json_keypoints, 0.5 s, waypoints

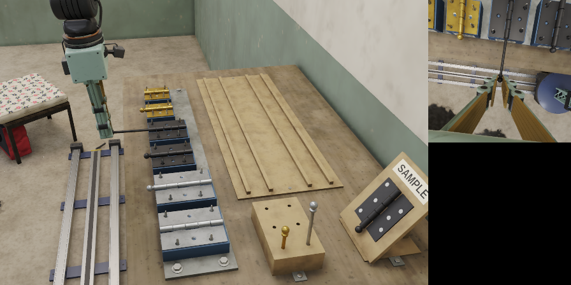R 699 -197 54, 0 -7 -100, -100 0 0, 13. Base. Camera -305 -300 659, 82 -15 -56, -18 -98 1
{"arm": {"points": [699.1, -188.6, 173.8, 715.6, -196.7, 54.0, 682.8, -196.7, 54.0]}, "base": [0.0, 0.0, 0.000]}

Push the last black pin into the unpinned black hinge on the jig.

{"arm": {"points": [697.9, -233.8, 171.2, 708.3, -243.4, 51.6, 688.3, -243.6, 51.5]}, "base": [0.2, 0.0, 0.000]}
